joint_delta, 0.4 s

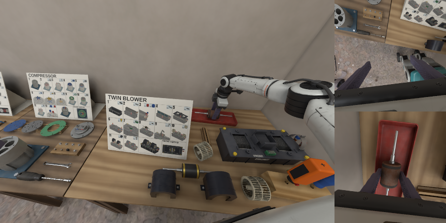R joints 87 44 -109 48 99 -65 118, 608 -462 47, 12 -5 -99, -91 40 -14, 57. L joints 149 65 -113 112 -56 110 -132, 330 320 388, 0 0 -100, 0 -100 0, 128. Torso joints 406. Base. Camera 152 -21 562, 72 -19 -67, -25 -97 0

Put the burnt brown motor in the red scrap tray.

R490500503500496512501515 B500500500
